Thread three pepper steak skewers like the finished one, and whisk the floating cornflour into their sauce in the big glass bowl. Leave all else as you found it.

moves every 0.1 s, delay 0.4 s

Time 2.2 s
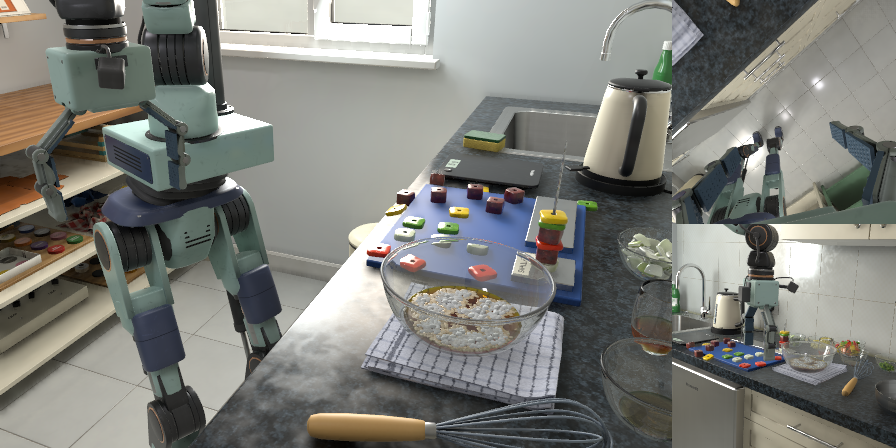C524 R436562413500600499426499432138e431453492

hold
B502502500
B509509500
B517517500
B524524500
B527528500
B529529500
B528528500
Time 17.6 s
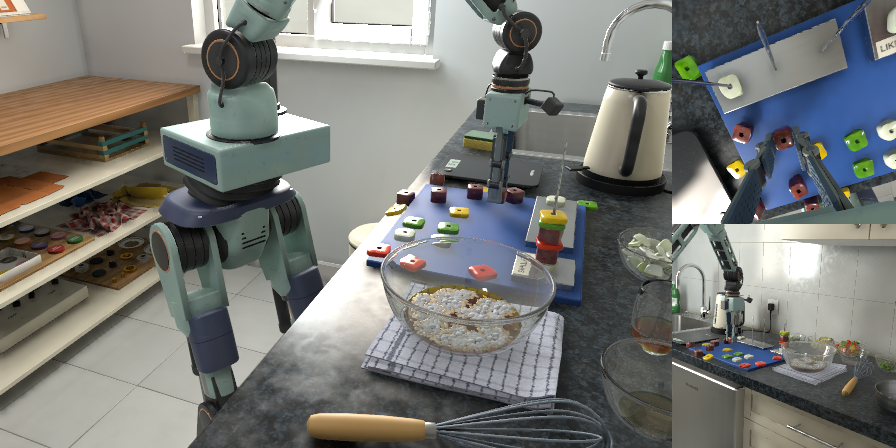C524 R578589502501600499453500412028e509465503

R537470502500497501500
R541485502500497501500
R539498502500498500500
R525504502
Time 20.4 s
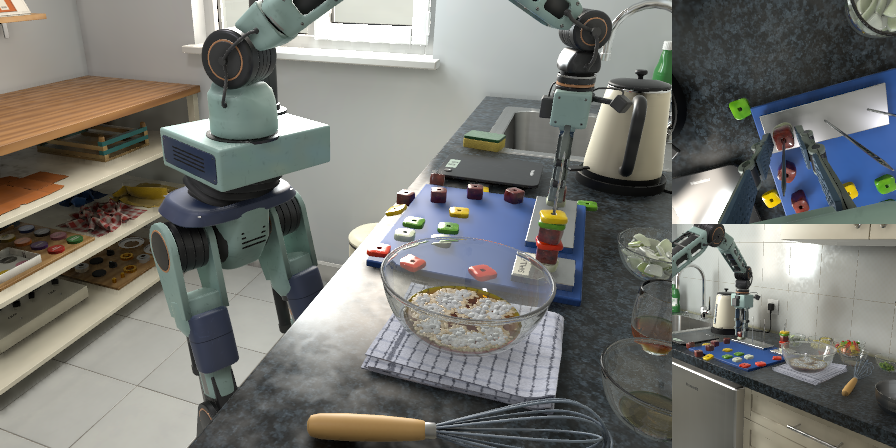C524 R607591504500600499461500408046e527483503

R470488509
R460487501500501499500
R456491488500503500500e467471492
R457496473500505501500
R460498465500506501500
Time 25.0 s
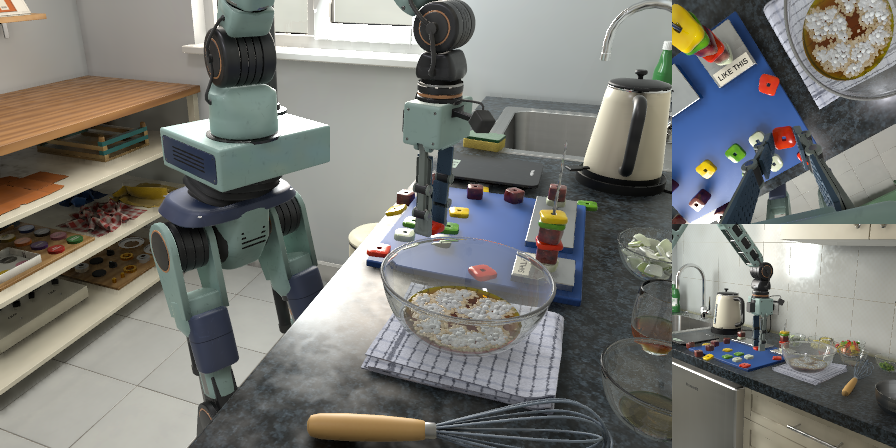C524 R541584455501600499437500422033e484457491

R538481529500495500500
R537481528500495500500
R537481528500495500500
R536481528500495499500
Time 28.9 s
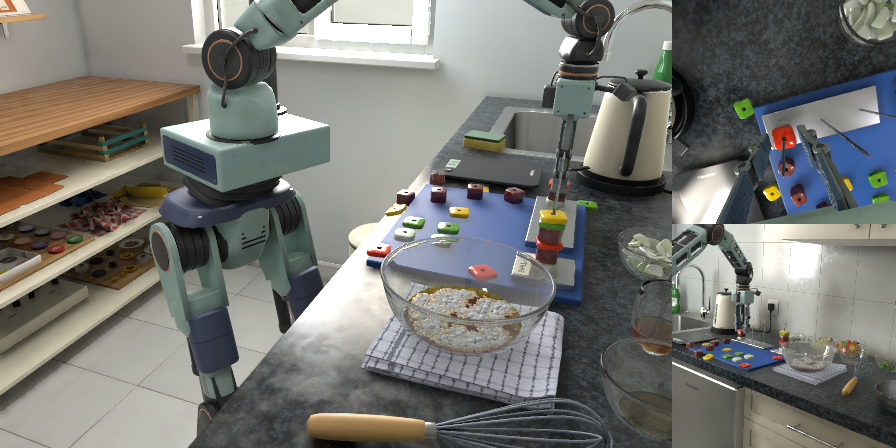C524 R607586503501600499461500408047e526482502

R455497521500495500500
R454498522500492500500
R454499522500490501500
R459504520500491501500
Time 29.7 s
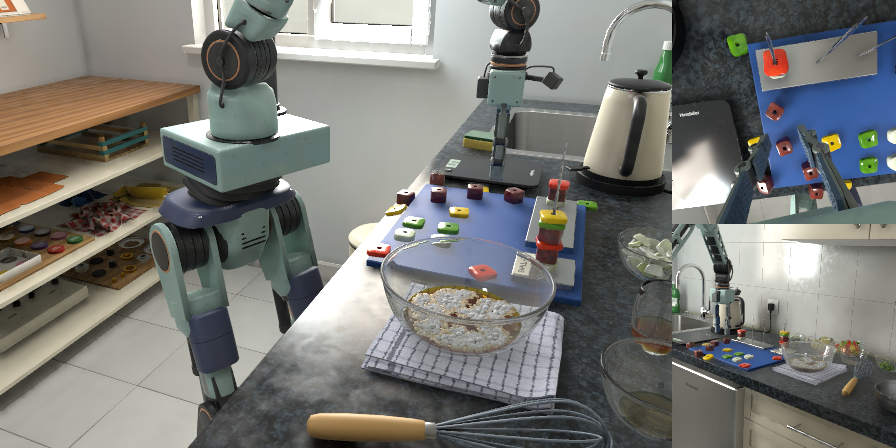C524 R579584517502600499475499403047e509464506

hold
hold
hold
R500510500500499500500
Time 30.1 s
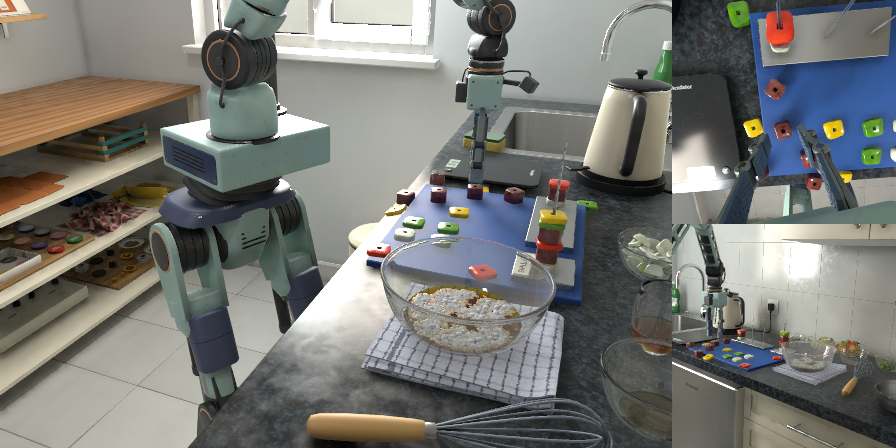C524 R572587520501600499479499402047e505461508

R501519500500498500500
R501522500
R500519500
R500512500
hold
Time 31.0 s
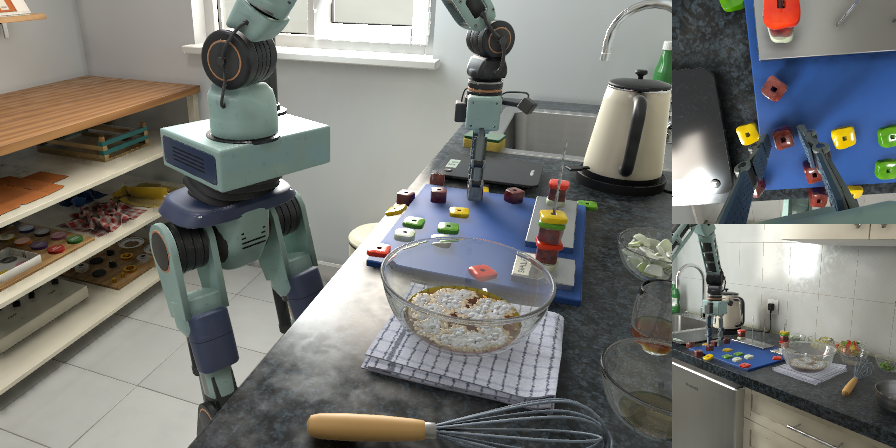C524 R572597520501600499481499402047e511466507

hold
hold
hold
R500497500
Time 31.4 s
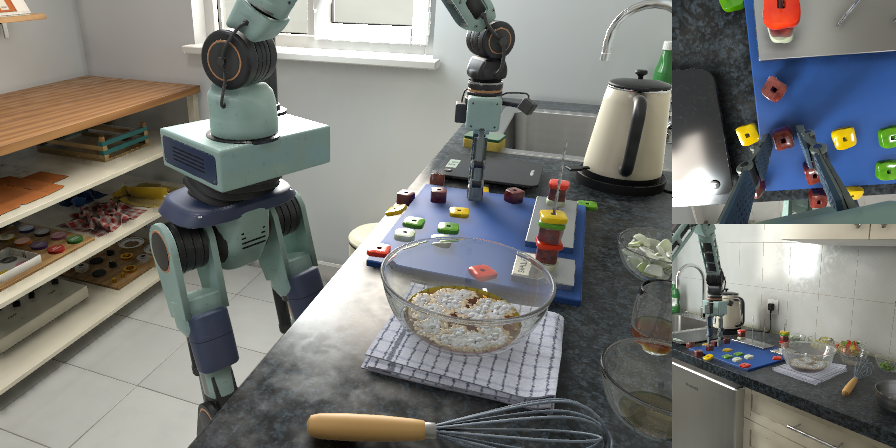C524 R572597520501600499481499402037e511466507

R501485499
R504471498
R513462494500502500500
R522461491500504500500
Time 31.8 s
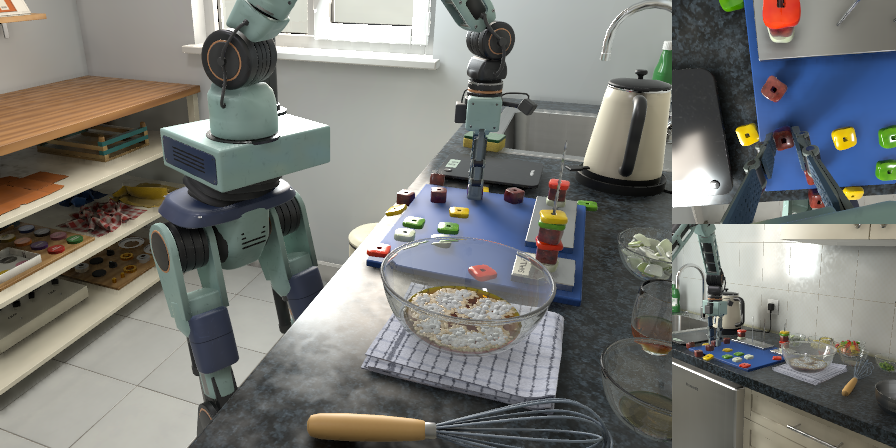C524 R572597520501600499481499402028e511466507

R527463488501505500500
R529464487500506501500
R530464486500506501500
R531466486500506500500e510508494
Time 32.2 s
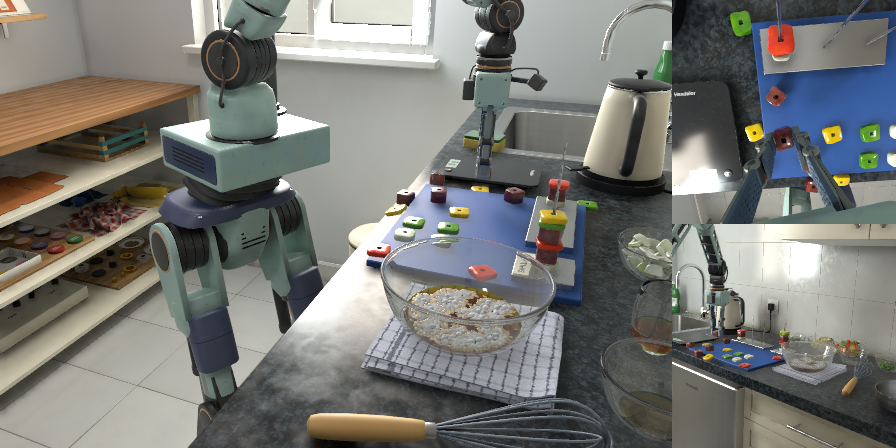C524 R576583518501600499479499402028e506462508

R533471485500506499500
R537477483500506500500
R537490484500505500500
R532500486
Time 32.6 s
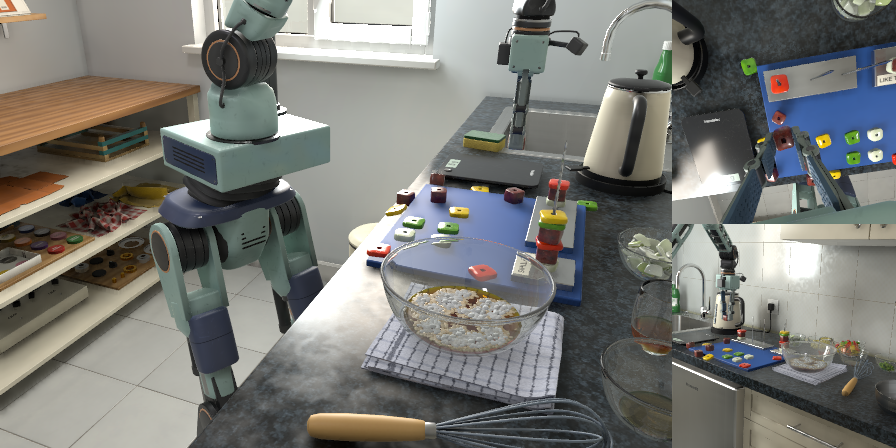C524 R589567512500600499470500405028e507463507

R518503491499501499500
R506504497
R500503500
R500503500
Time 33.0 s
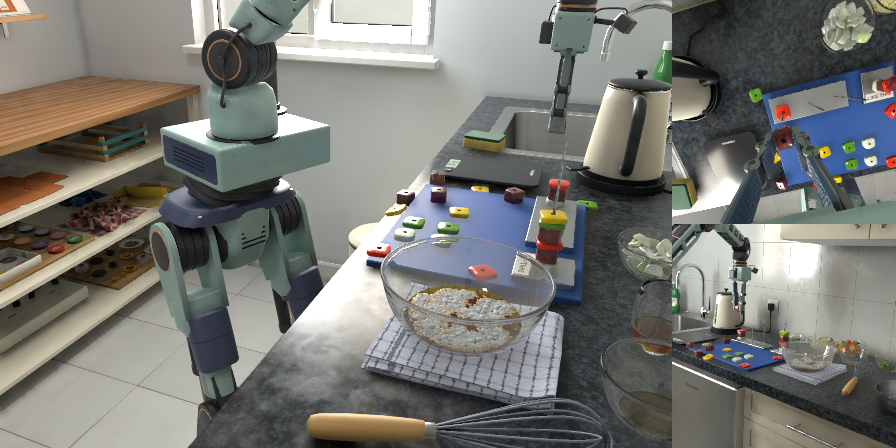C524 R604559505500600500463500407028e517471504

hold
hold
hold
R499504500
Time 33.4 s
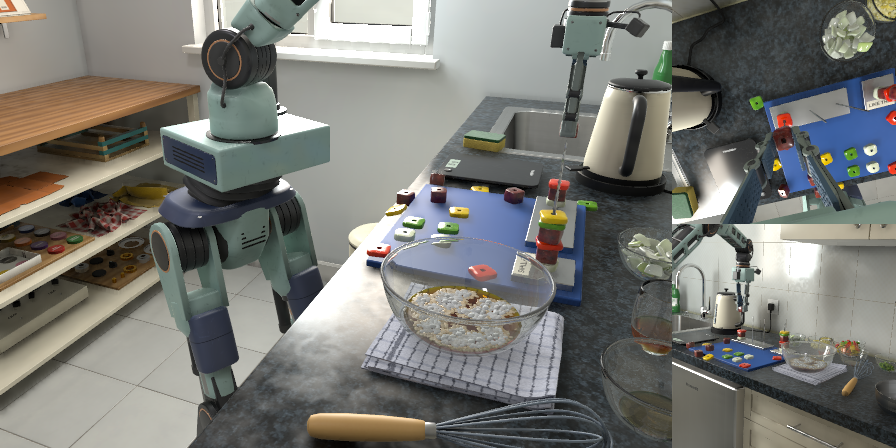C524 R607560504501600499462499407028e520475504

R498510500
R499514499
R500518500
R500528500
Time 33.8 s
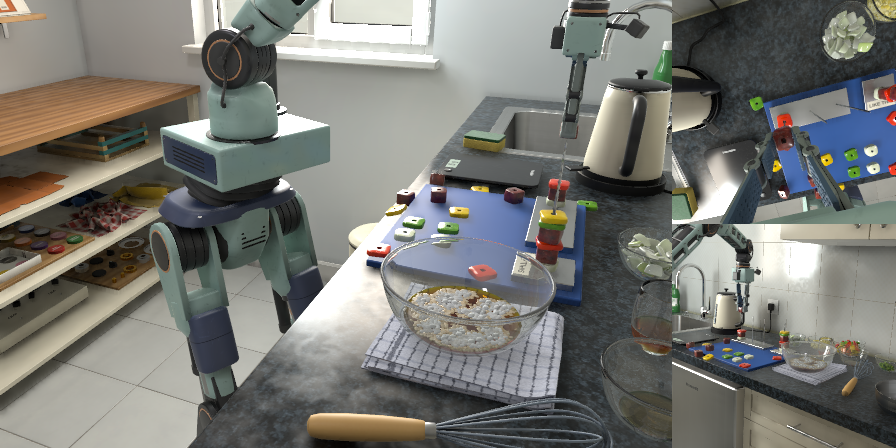C524 R607561504501600499462499407028e520475504

R500536500
R500535500
R500526501
R499514500
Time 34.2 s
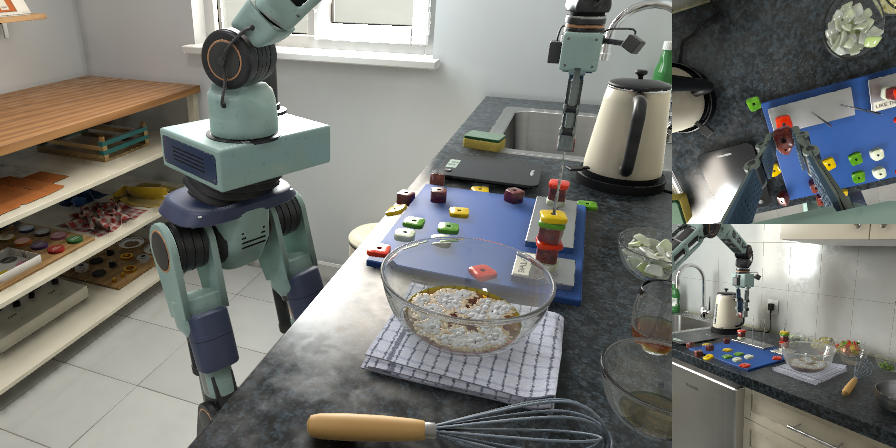C524 R607568504501600499462499407028e521476503

R500506500500501500520
hold
hold
R500500500
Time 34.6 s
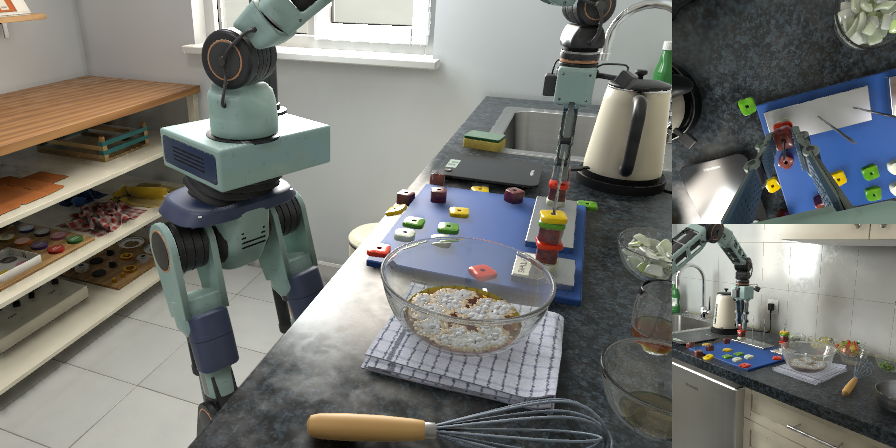C524 R607582504501600499462499407028e524480502

hold
hold
hold
hold
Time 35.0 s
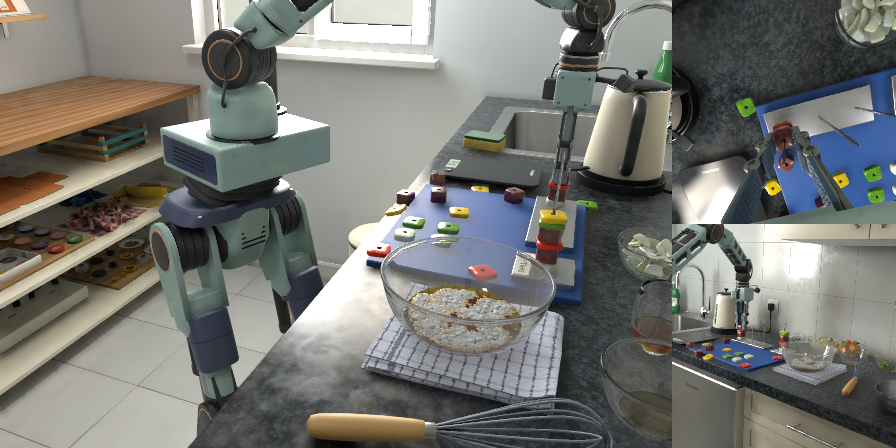C524 R607582504501600499461499408028e525481502

hold
hold
R514497494
R527494489500501500500
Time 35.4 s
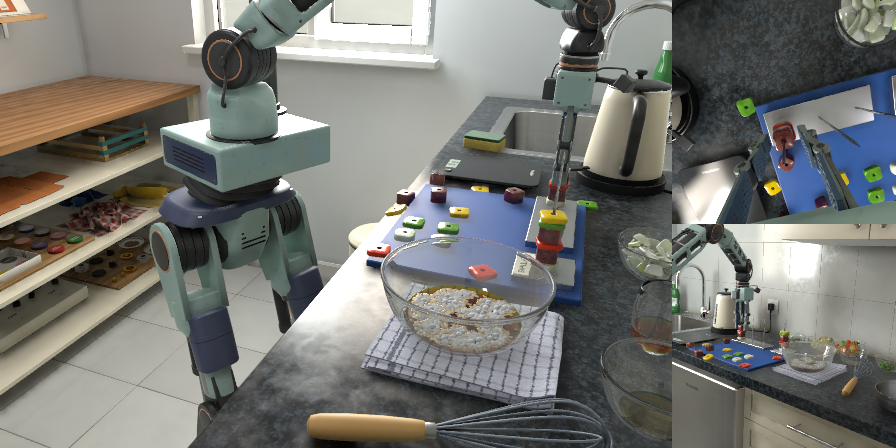C524 R607582504501600499461499408048e525481502

R529492491500508500500
R523489496500517500500
R514487500500524499500
R508488503500529499500
R505487505500531500500
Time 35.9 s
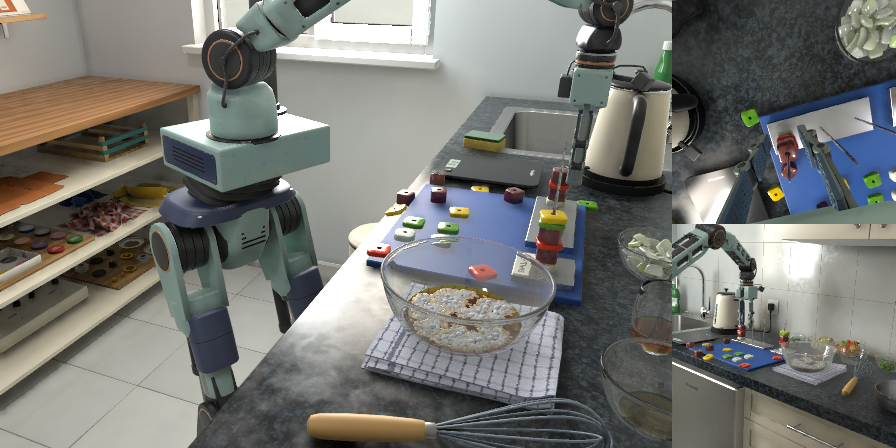C524 R614581500500600499459499409048e528485502

R504488507500532500500
R505491510500532500500
R506493511500531500500
R507497513500531500500
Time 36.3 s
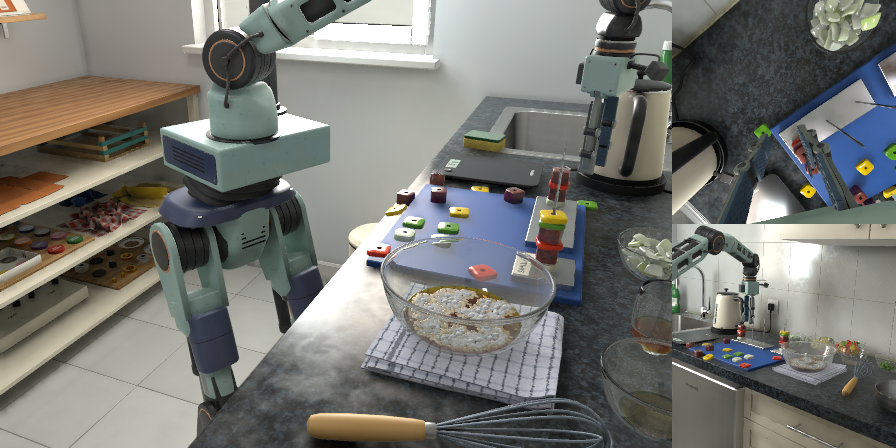C524 R620575501501600499428500431048e533490506

R507499513500532500500
R507501513500531500500
R506505512500530500500
R505517512500523500500e506510505
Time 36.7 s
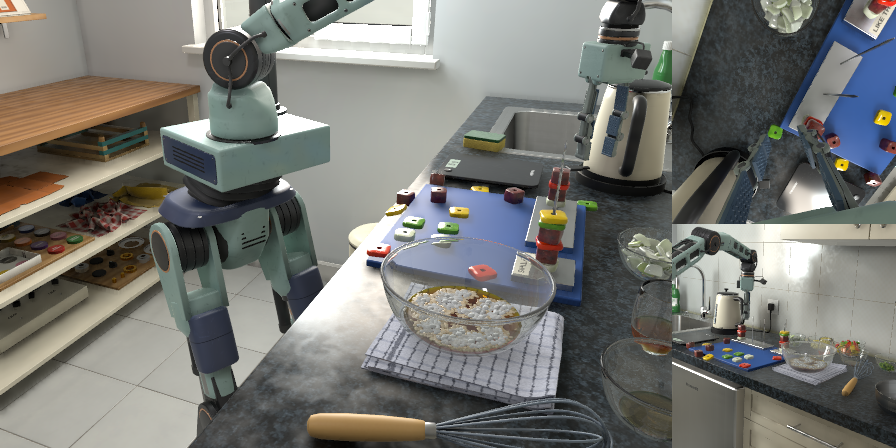C524 R622571504501600500406501467048e535491511

R506528511500515500500
R504534506500507500500
R502533503
R501523502500500499500
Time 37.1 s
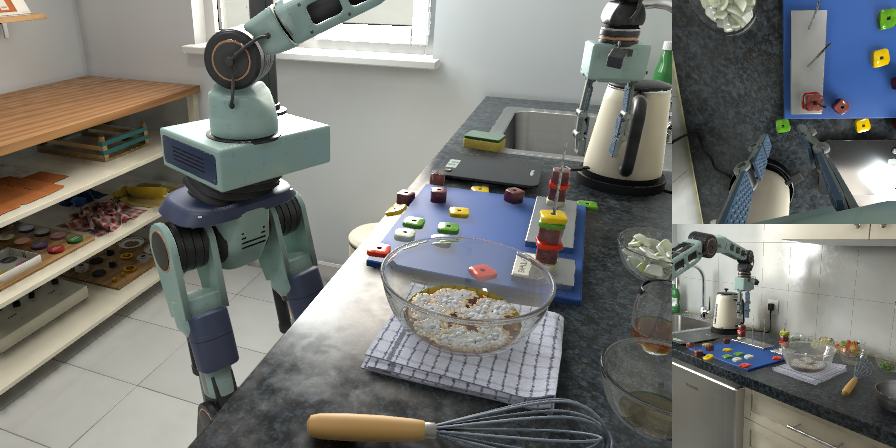C524 R625573511501600499402501518048e537495516

R501510501
hold
hold
hold
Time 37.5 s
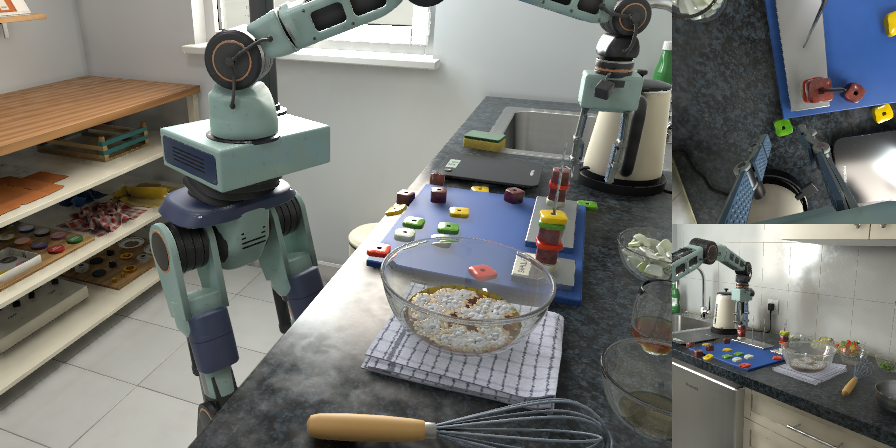C524 R627587513500600499404500528048e540501517

hold
R500514501500498500495
R500527501500497500500
R500530500500497500500
R500524500500498500488
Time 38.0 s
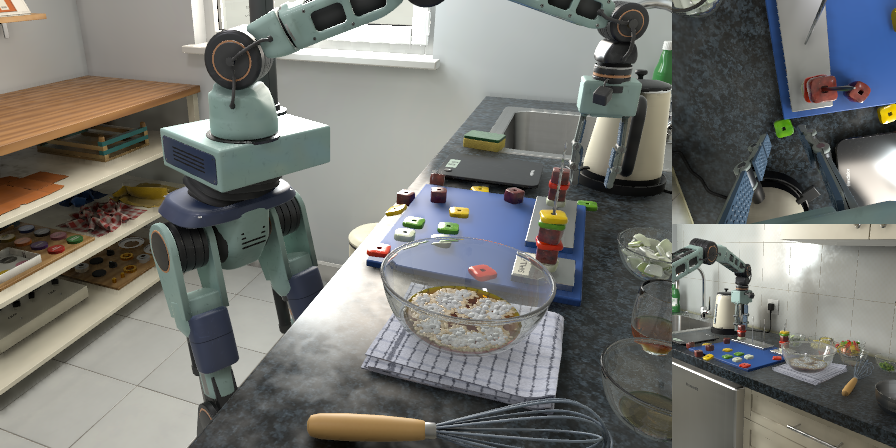C524 R627588514501600499404501528048e540501517

R499514500
R500504500
R500502500
R500499500
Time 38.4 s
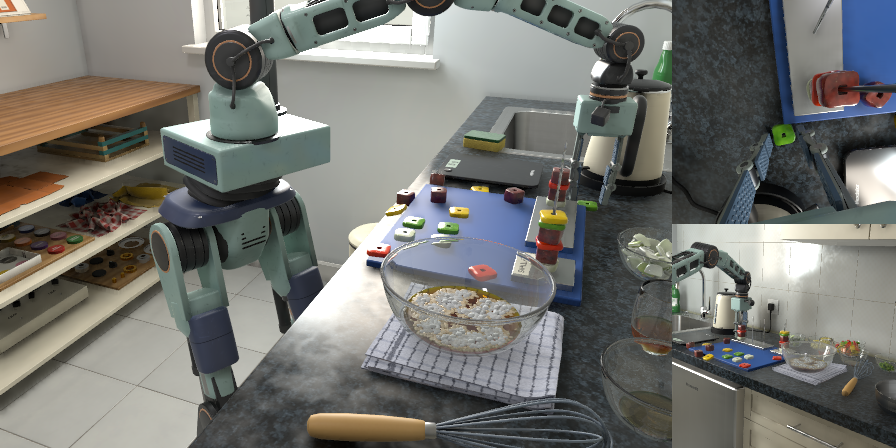C524 R627599514501600499403501524041e542504517

R500487500
R500471500500499500500
R499461499500492500500
R499461499500484500500
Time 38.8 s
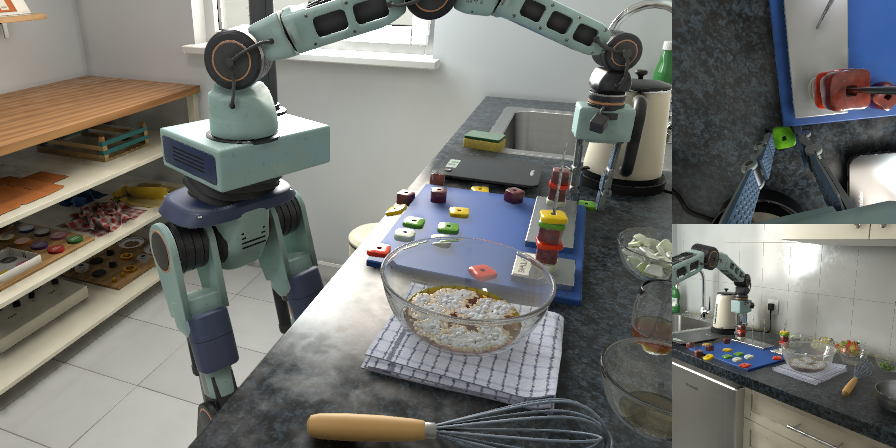C524 R627600514501600499403501524033e542506516

R498464499500478500500
R497466498500473500500
R496466497500470500500
R496467497500470501500
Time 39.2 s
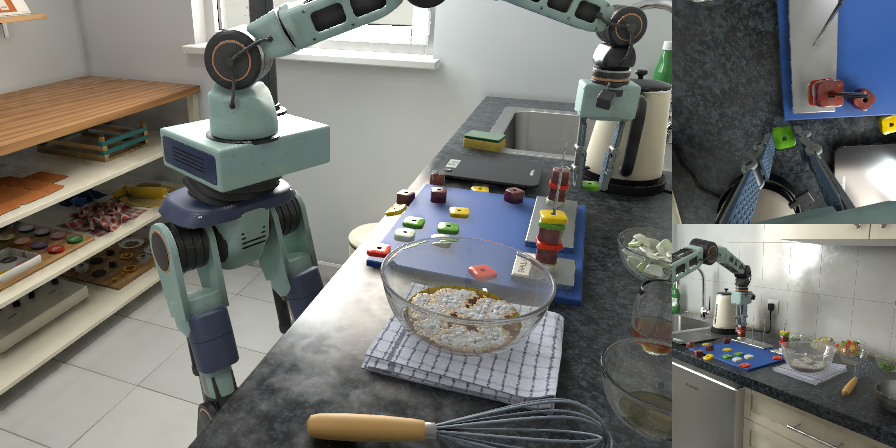C524 R627590514501600499402501519033e540501516

R496468498500470501500
R494471497500470500500
R488479493499471500500
R482486491500471500500
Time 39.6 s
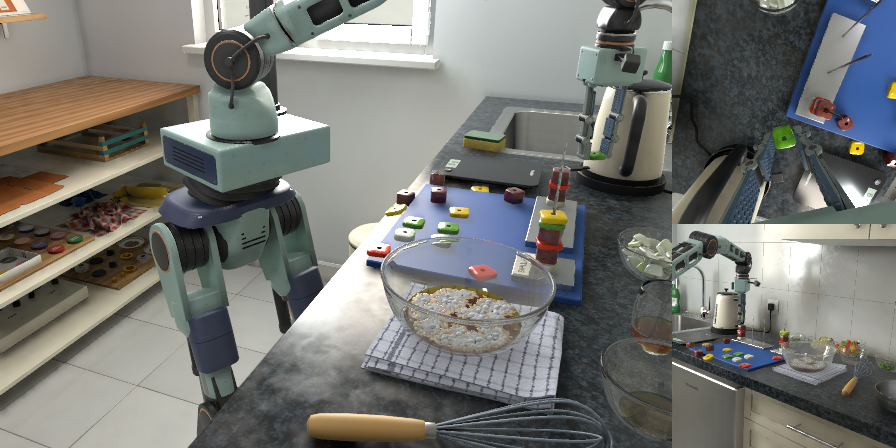C524 R625572513501600500403501474033e537495515

R476493488500471501500
R472498485500471501500e476474481
R473501486500476500500e477477481
R476502487500482500500
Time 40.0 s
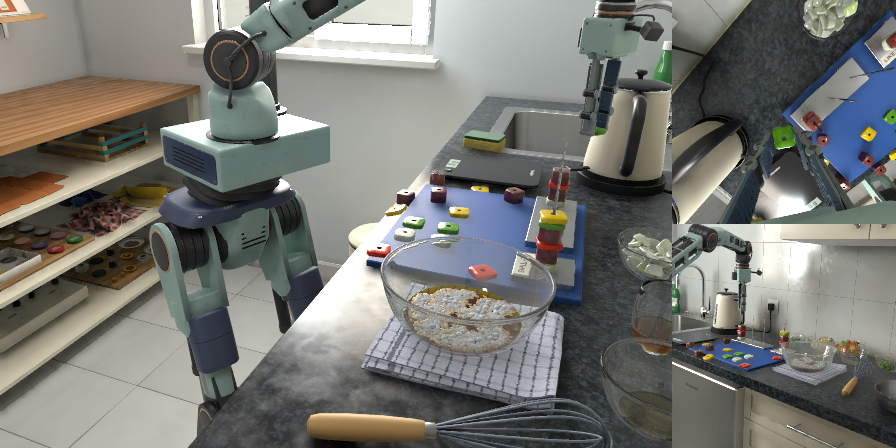C524 R621561511501600499425500434033e533489513

R486502493500491501500
R496503498500497501500
R501504500
R500503500
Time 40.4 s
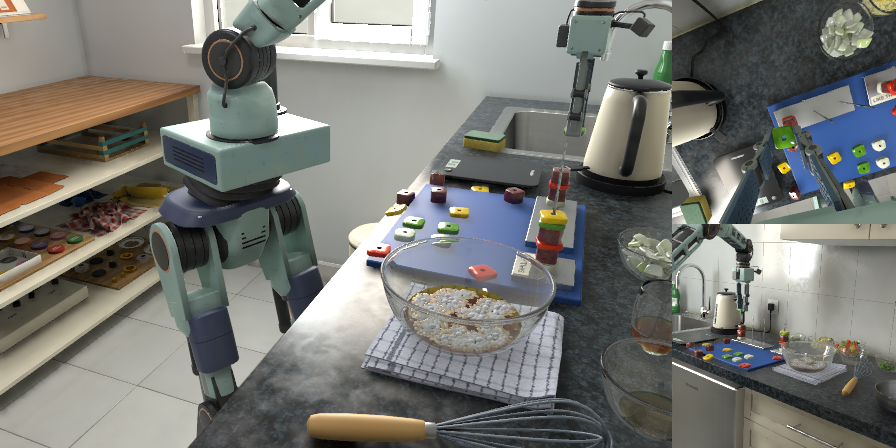C524 R609560504502600499457500410033e523477506

R500501500
hold
hold
R500506500
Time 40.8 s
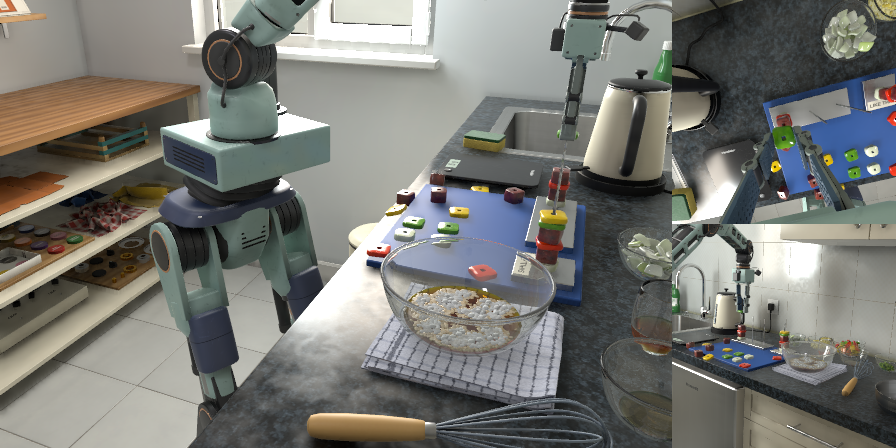C524 R607562503501600499462499407033e520475504

R500512500
R500519500
R500523500
R500527500
R500527500
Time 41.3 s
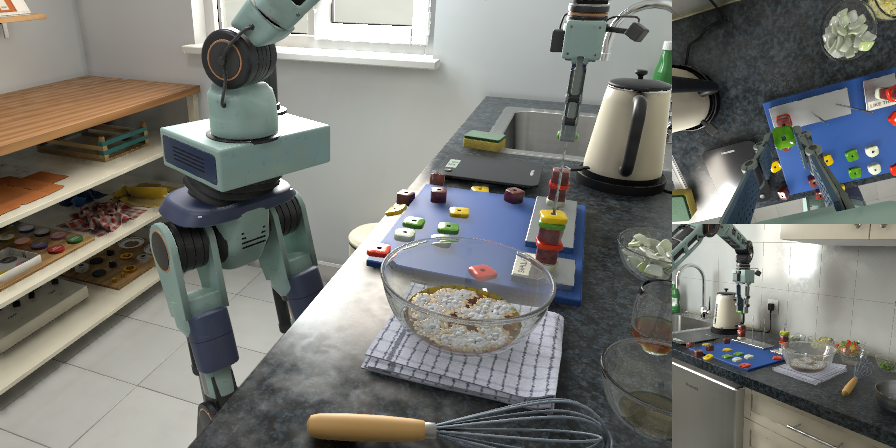C524 R607563503501600499462499408033e521475504

R500517500
R500507500500500500514
R499502500
hold
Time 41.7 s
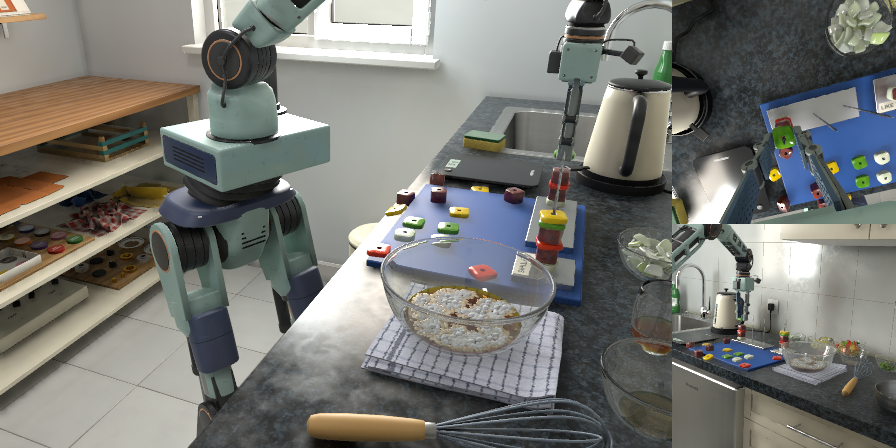C524 R607573503501600499462499408033e523478503

R500500500
hold
hold
R485497506
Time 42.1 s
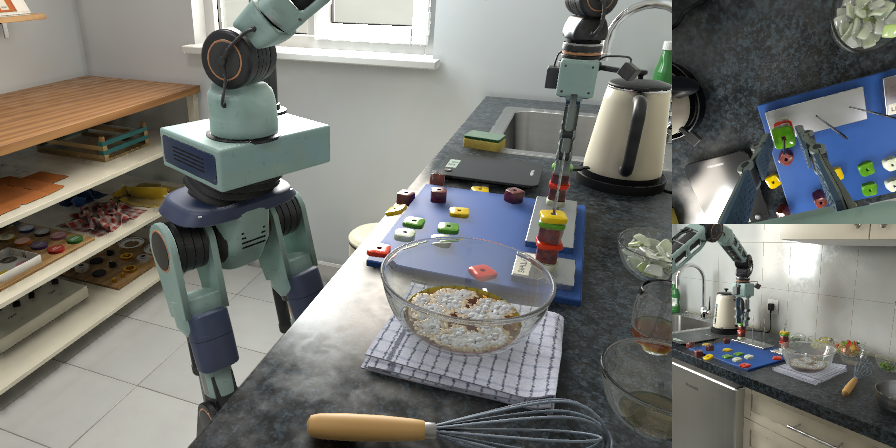C524 R607578503500600499462499408047e524479503

R471495513500502500495
R467496518500509499500
R471502520500517500500
R477506522500525501500
R484507522500530501500
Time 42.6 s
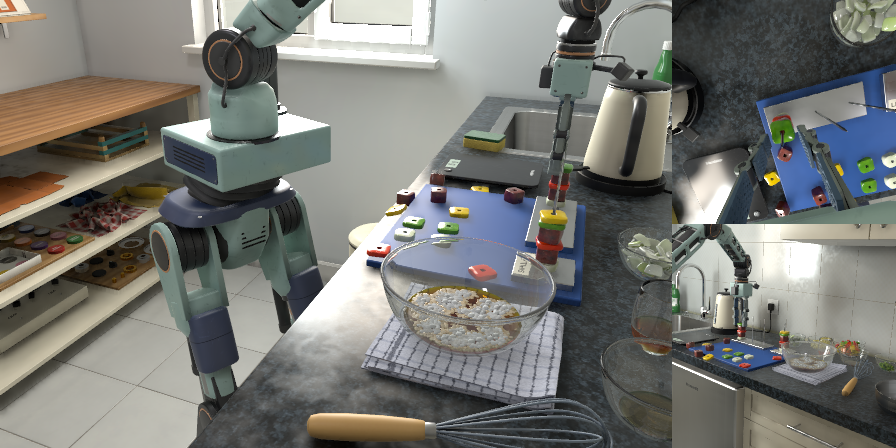C524 R603577505500600499462499408047e522477503

R486507522501532500500
R486507521501533500500
R486507521500533500500
R485508523500533501500
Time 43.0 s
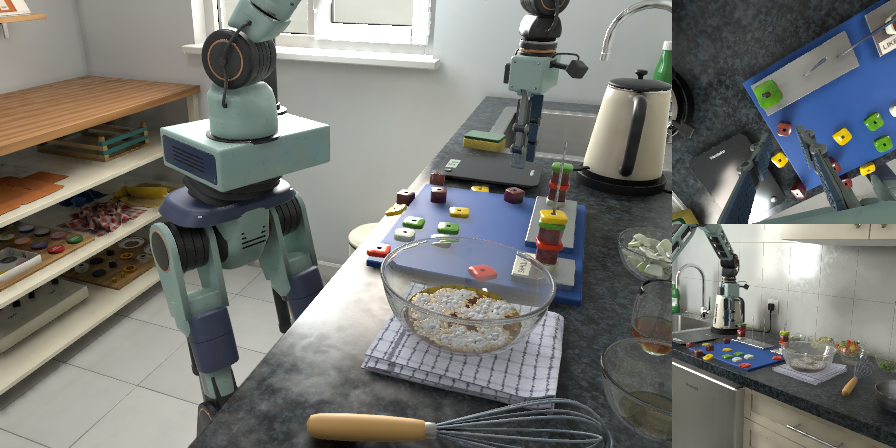C524 R591578515501600499436500423042e514467509

R485508523500533500500
R486509522500531500500
R488511519500526500500
R490512515500520500500
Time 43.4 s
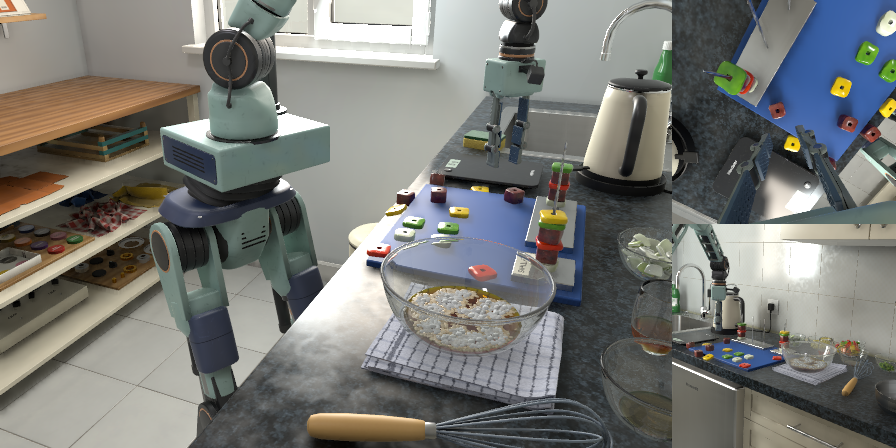C524 R585582524501600499407501464042e512464516

R494510509500511500500
R498506504
hold
hold
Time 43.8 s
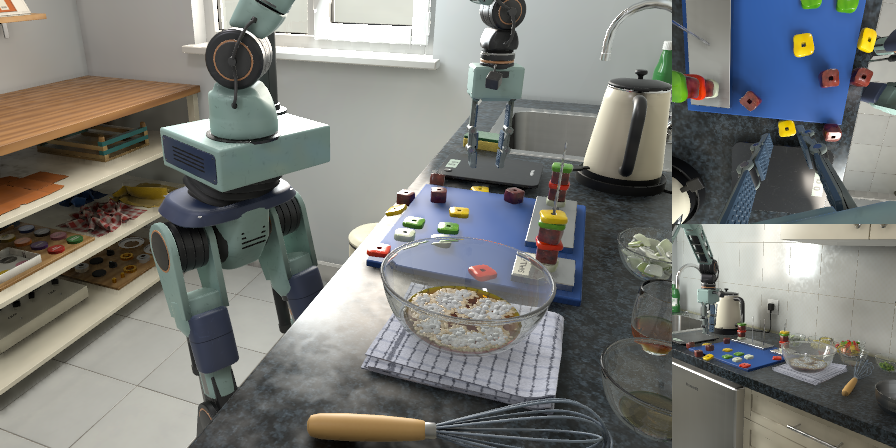C524 R579586533501600499400501507042e510462524

hold
R500514500500499500500
R500527501500497500500e515512496
R501530501
R501524500500499500488
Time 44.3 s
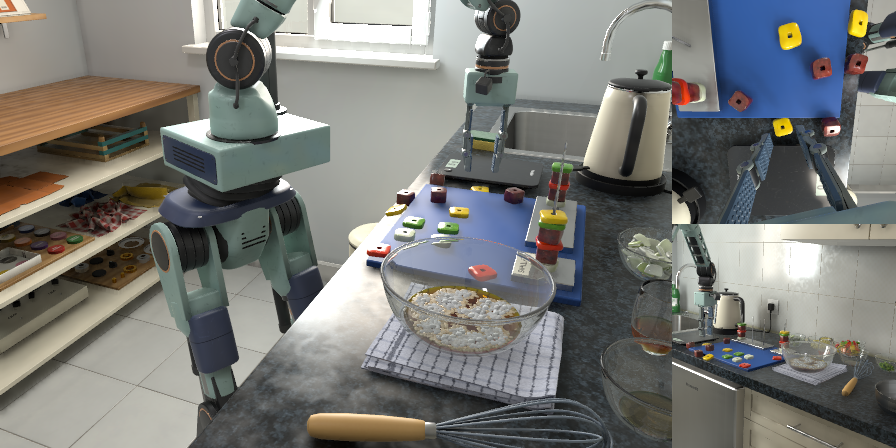C524 R578588535501600499401501513042e511463526

R500513500
hold
R499501500
R499499500
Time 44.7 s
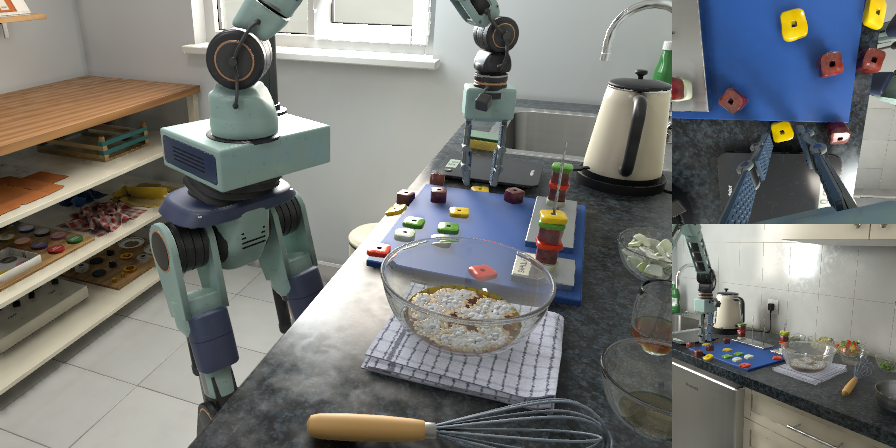C524 R579598535501600499401501510042e516467525

R500485500
R502469499500498500500
R506460493501491500500
R512461487501482500500
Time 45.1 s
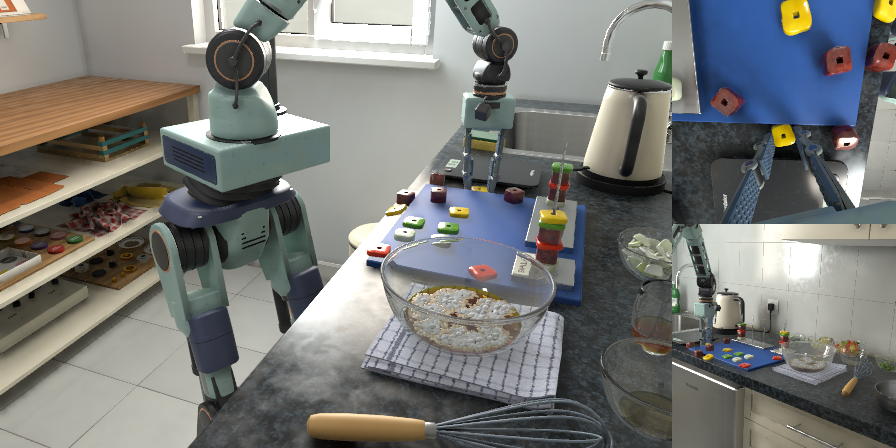C524 R579601535501600499400501510033e518468525

R517465481500474500500
R520467478500470500500
R521468478500469501500
R521469477500469501500
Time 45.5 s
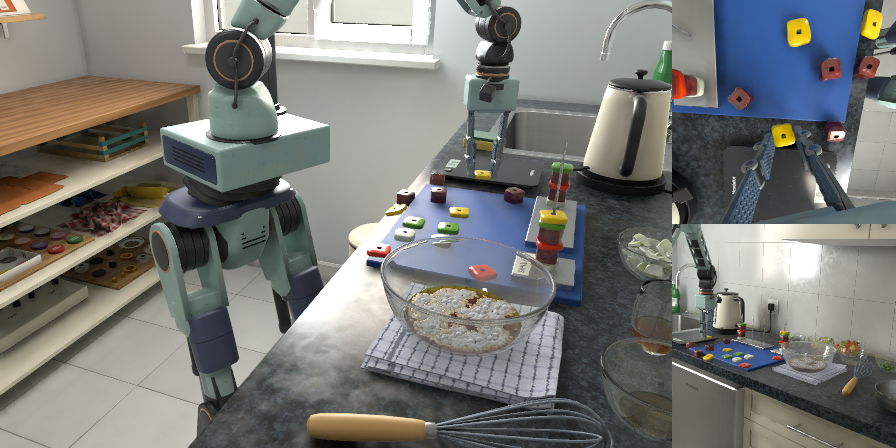C524 R580589534501600499400501504033e512464524

R521469477500468500500
R521471477500469500500
R524478474500468500500
R526487472500469500500
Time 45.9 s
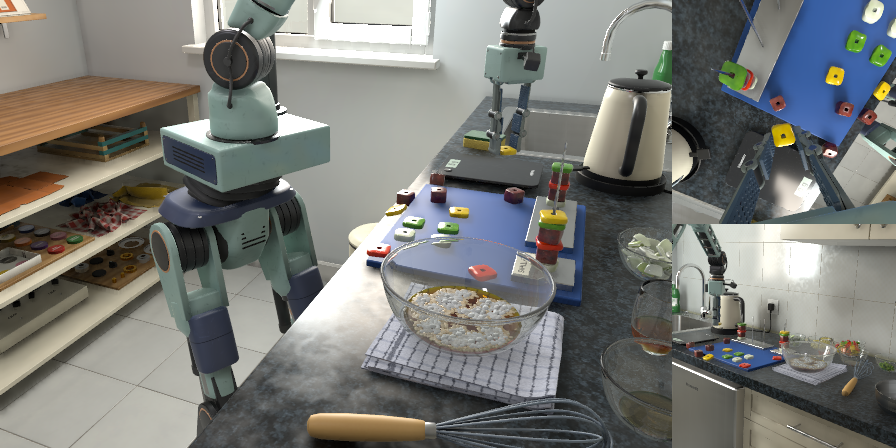C524 R588574525501600500408501462033e510463517

R525496472500475499500
R522501476500481499500
R513503486499489500500
R504504496
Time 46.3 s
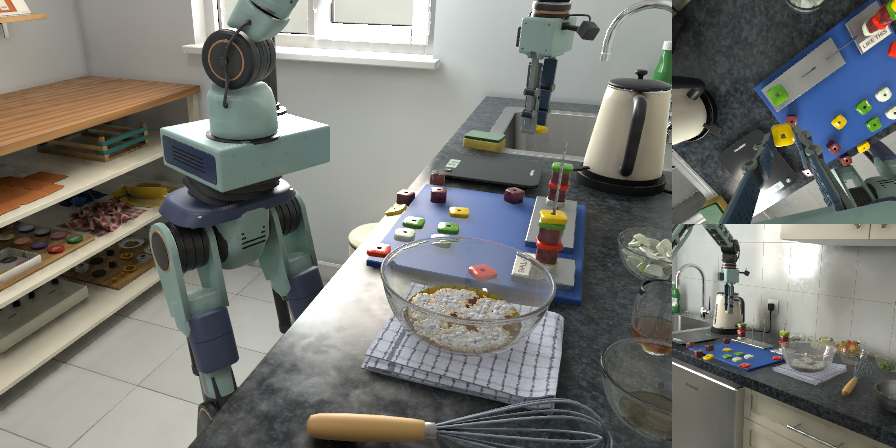C524 R597561514500600500436500423033e513467510

R500503500
hold
hold
hold
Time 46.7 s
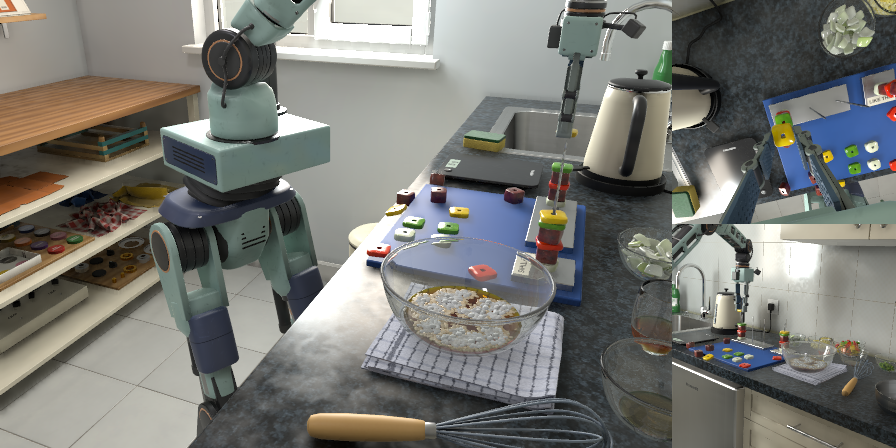C524 R606561504500600500462500408033e520474505

R500500501
hold
hold
hold
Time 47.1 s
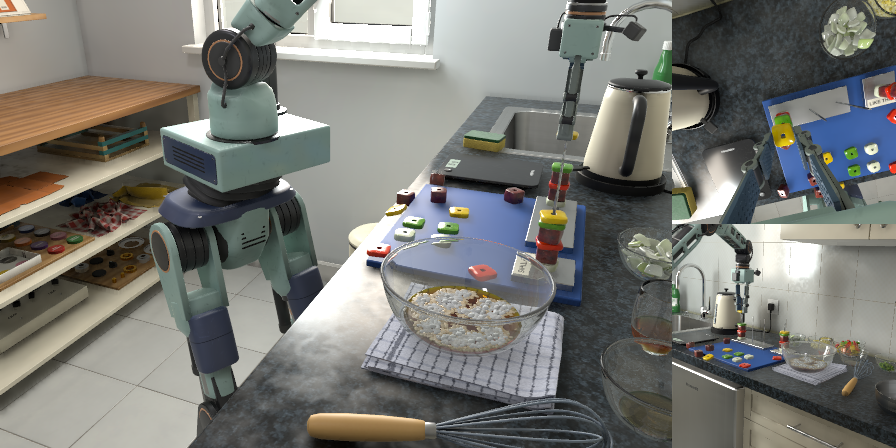C524 R606562504500600499462499408033e520474505

R500505500
R500511499
R500517499
R500519500
R500522501
R500523500
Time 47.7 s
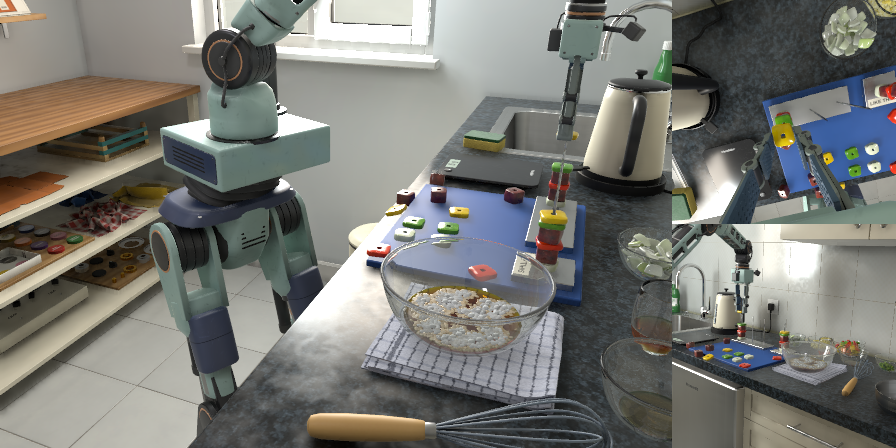C524 R606562504501600499462499408033e520474505

R500516500
R500507500500500499515
R499502500
R500501500
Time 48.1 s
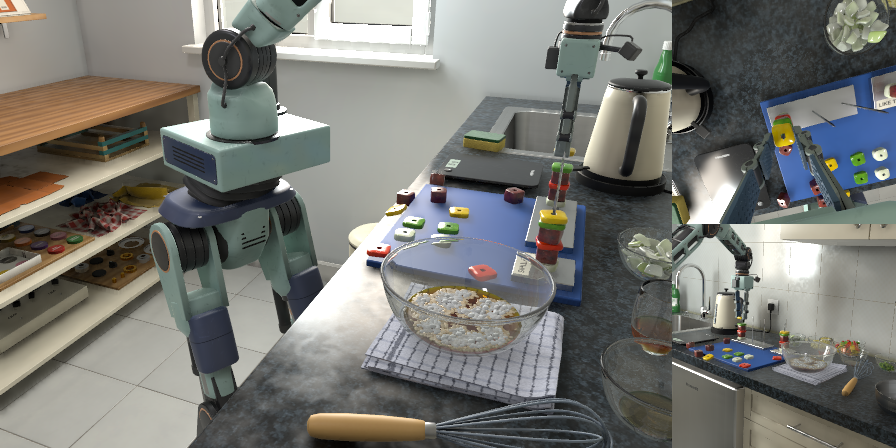C524 R606571504500600499462499408033e522476504

hold
hold
hold
R484497506
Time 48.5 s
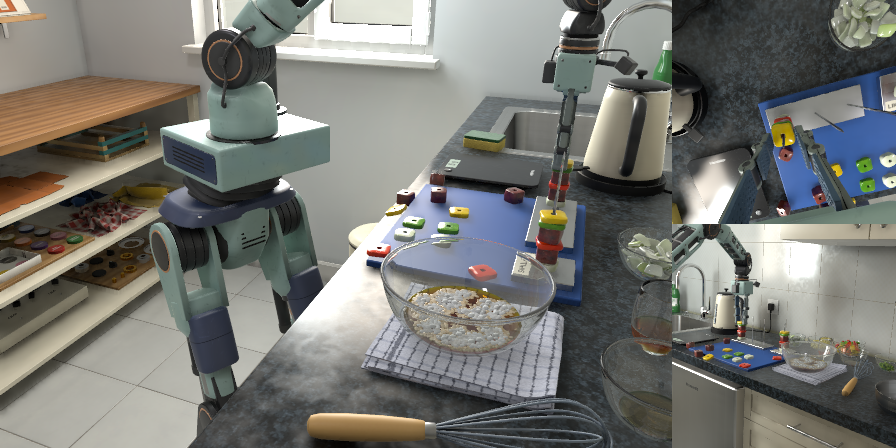C524 R606575504501600499462499408044e522477504

R468495509
R458497500
R455504486500499501500
R456508474501499501500e471482487
